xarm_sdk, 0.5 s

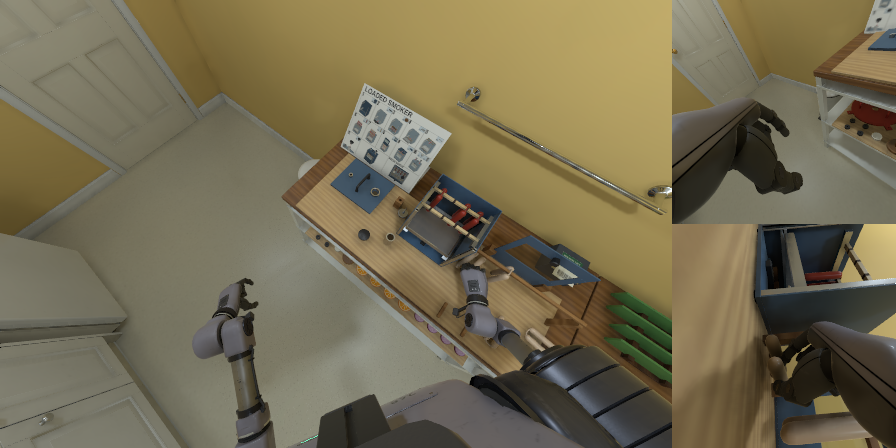R 176 -580 43, 28 -76 -59, 94 7 34, 4, tips 14 35 123, 22 64 125, 5 44 64, -12 42 57, -27 39 52. L 362 237 126, 2 -27 -96, -99 -13 1, 36, tips 15 -11 124, 24 -81 126, 5 -43 74, -11 -40 66, -27 -38 59. Base. Camera 213 -19 935, 34 -12 -93, -33 -94 0
right.set_servo_cartesian([176.2, -580.0, 42.5, 149.7, 47.1, 71.4])
right.set_gripper_position(37)
right.move_thumb(14.0, 34.7, 123.2)
right.move_index(22.0, 63.8, 125.0)
right.move_middle(5.0, 43.9, 63.5)
right.move_ring(-11.7, 41.7, 56.7)
right.move_little(-27.5, 39.0, 51.7)
left.set_servo_cartesian([362.0, 237.2, 125.6, 179.2, -15.7, -82.5])
left.set_gripper_position(320)
left.move_thumb(14.6, -11.0, 124.3)
left.move_index(23.6, -81.3, 125.5)
left.move_middle(5.0, -43.1, 74.3)
left.move_ring(-11.3, -39.8, 66.1)
left.move_little(-27.1, -37.8, 59.2)
base.move(0.0, 0.0, 0.0)

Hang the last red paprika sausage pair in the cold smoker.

right.set_servo_cartesian([166.8, -558.4, 48.3, 149.1, 47.0, 56.7])
right.set_gripper_position(0)
right.move_thumb(16.9, 46.8, 119.1)
right.move_index(21.1, 50.1, 120.4)
right.move_middle(5.0, 44.6, 62.4)
right.move_ring(-11.6, 42.4, 56.1)
right.move_little(-27.4, 39.7, 51.2)
left.set_servo_cartesian([362.2, 237.2, 125.7, 179.2, -15.7, -82.5])
left.set_gripper_position(319)
left.move_thumb(14.6, -10.3, 124.3)
left.move_index(23.2, -80.9, 125.5)
left.move_middle(5.0, -43.1, 73.6)
left.move_ring(-11.4, -39.7, 65.4)
left.move_little(-27.3, -37.8, 59.0)
base.move(-0.1, 0.0, 0.0)
